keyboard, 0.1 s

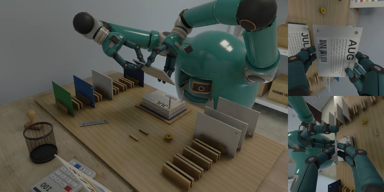R -9 286 774, 82 56 -8, -52 68 -52, 0, tips 0 -9 146, 12 9 146, -12 8 147. L 52 312 762, -50 70 -51, -49 -71 -50, 99, tips 0 59 146, 12 -57 147, -12 -57 147. Base. Camera 512, 1 48 88, 100 -2 0

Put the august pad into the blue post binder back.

R> a1 z4 thumb 0 -2 0 index 0 1 0 middle 0 1 0 L> x15
